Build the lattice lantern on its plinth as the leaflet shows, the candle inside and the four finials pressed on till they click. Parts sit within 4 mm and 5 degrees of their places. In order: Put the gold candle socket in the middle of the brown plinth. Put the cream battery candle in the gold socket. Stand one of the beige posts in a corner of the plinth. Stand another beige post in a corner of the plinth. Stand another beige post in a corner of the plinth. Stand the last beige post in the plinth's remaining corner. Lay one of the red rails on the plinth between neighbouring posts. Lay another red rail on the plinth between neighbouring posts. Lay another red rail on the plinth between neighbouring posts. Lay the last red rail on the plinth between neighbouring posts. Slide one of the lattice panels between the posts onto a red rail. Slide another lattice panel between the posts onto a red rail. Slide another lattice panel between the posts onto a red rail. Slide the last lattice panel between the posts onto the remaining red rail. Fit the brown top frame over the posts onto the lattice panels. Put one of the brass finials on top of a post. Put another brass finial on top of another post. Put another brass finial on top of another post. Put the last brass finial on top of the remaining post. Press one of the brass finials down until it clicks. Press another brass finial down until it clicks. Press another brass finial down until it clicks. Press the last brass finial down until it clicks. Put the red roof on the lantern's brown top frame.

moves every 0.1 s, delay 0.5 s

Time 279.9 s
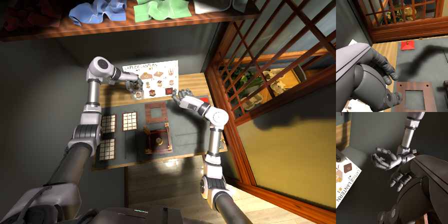C569 R516631328477522595403489479050t515514624i523579625m505579625r489540566l473538560e548650217 L452651342517593469415498447022t515472624i522435625m505435625r489460566l473462560e414625270

R500508500e500508500 L500508500e500508500
R500516500e500517500 L500516500e500517500
R500522499e500522500 L500522499e500522500
R500525500e500522499 L500525500e500522499
R500524500e499520499 L500524500e500521499
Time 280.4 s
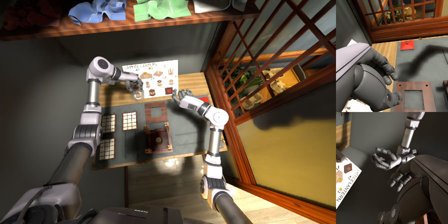C569 R516631328477522595403489478050t515514624i523579625m505579625r489540566l473538560e548650217 L452651342517593469415498447022t515472624i522435625m505435625r489460566l473462560e414625270

R500521500e500520499 L500521500e500520500
R500517500e500519501 L500517500e500519501
R500512500e501518503 L500512500e499517501
R500505500 L500505500
